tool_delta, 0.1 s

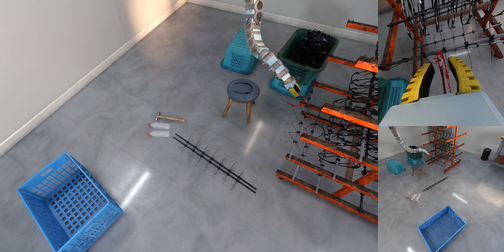R 763 1179 1085, 67 64 -37, -49 0 -87, 35. Base. Camera 1679, -5 82 57, 100 6 0

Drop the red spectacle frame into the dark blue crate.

R501499509499500500499
